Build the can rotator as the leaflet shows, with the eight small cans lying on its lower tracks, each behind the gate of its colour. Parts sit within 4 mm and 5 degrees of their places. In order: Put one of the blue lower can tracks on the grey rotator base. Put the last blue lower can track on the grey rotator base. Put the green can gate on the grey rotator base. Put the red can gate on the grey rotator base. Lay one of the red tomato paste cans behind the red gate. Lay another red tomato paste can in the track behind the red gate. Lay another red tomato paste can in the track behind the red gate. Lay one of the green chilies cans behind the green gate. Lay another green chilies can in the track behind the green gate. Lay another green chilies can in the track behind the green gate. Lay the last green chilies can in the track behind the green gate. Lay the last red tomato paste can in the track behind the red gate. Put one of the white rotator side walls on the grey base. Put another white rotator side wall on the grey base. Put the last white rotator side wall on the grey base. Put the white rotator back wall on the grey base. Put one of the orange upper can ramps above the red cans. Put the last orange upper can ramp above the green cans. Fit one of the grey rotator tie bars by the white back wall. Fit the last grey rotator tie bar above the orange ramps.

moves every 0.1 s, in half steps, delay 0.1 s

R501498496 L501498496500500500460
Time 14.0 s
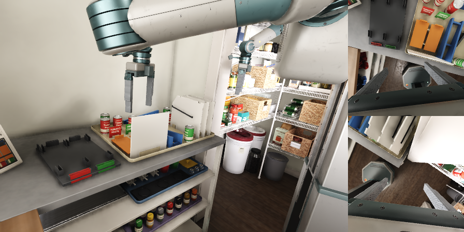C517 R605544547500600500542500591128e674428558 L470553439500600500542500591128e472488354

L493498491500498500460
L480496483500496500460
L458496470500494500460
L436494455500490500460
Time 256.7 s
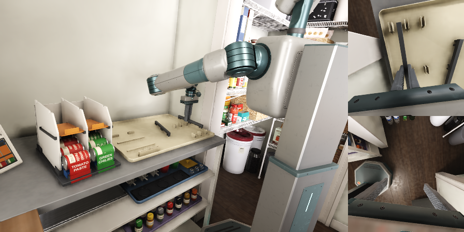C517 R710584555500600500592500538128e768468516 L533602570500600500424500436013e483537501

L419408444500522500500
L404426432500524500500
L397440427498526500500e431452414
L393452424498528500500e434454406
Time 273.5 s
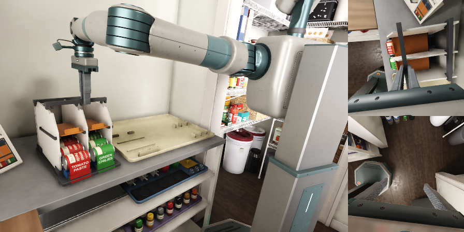C517 R710584555500600500592500538128e768468517 L417553439500600500428500570013e472488374

hold
L504500499
L504502499
L504510499
L502514498
L502518498
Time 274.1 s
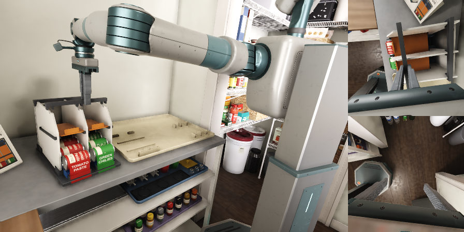C517 R710584555500600500592500538128e768468517 L418554439500600500428500570013e472488374

L502518498
L502518498
L502516498500500502500
L502514498
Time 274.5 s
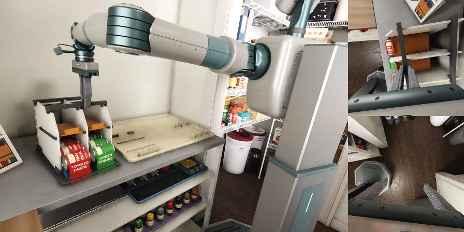C517 R710584555500600500592500538128e768468517 L418557439500600500428500570013e472488374

L502514498
hold
L502504498500500500500
hold
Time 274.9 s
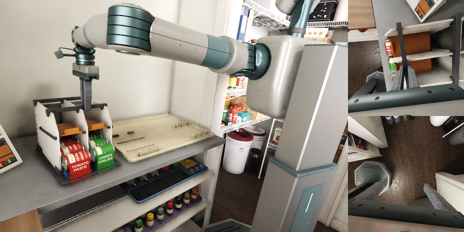C517 R710584555500600500592500538128e768468517 L418560439500600500428500570013e472488374

L502498498
hold
hold
L502498498500500500515
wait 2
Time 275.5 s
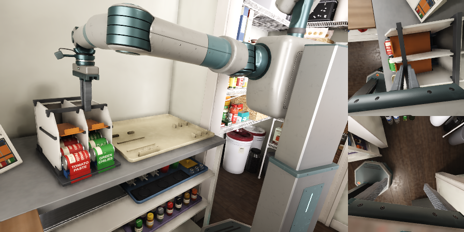C517 R710584555500600500592500538128e768468517 L418560439500600500428500570028e472488374

hold
L500490498
L500476498
L502458500
L504442501e500500500
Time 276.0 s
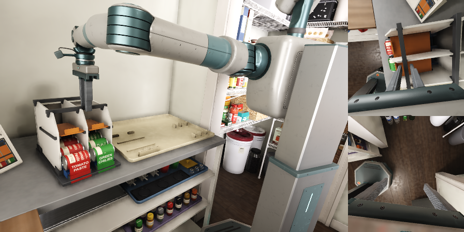C517 R710584555500600500592500538128e768468517 L418558439500600500428500570028e472488374

L514424498500500500540e503502496
L529406498500500500540e505502493
L555398500500500500540
L581400499500500500540e522480475
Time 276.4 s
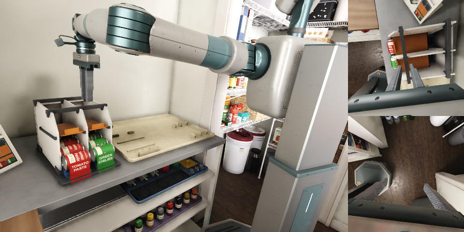C517 R709584555500600500592500538128e768468517 L419548440500600500428500570028e473488374

L601418500500500500540e533454466
L611438499500500500537e539444463
L603460500e537454467
L585478500
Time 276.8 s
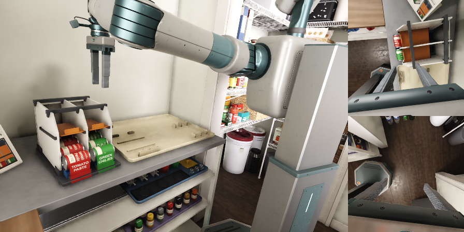C517 R710584555500600500592500538128e768468517 L434533440499600500428499570068e478483369

L557492500
hold
hold
L502500498500500498500
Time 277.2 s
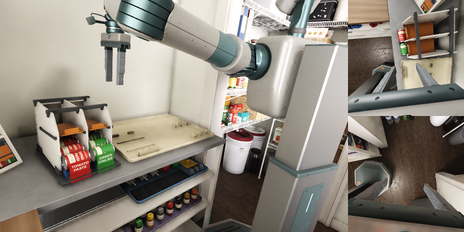C517 R710584555500600500592500538128e768468517 L445530440499600500428499570070e482479365

hold
hold
hold
hold
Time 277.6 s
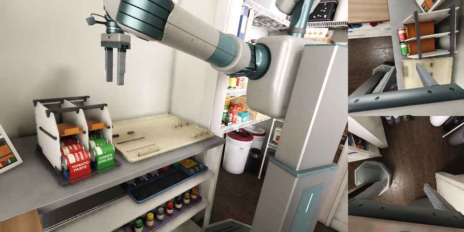C517 R710584555500600500592500538128e768468517 L445530440500600500428500570070e482479365

hold
hold
hold
hold
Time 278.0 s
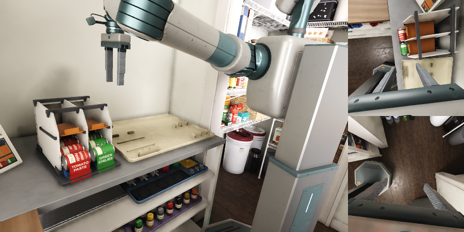C517 R710584555500600500592500538128e768468517 L445530440500600500428500570070e482479365

hold
hold
hold
hold
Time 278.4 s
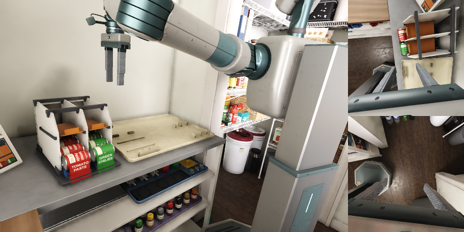C517 R710584555500600500592500538128e768468517 L445530440500600500428500570070e482479365

done
